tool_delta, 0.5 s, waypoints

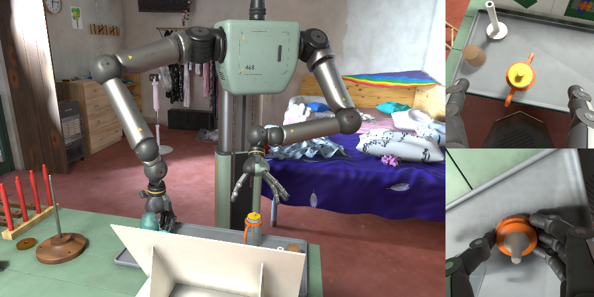R -217 620 981, 0 100 0, 58 0 81, 53, tips 0 -39 145, 23 21 146, 0 31 146, -23 23 147. L 114 489 974, -6 77 -63, -99 2 11, 126, tips 0 74 146, 23 -103 129, 0 -74 147, -23 -103 129. Base. Camera 645, 0 31 95, 100 -1 0

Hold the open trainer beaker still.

R497502487500500497485t500512499i500494498m500494499r500492498 L515438506484521509477t500486499i500501501m500516499r500501500 B500500500
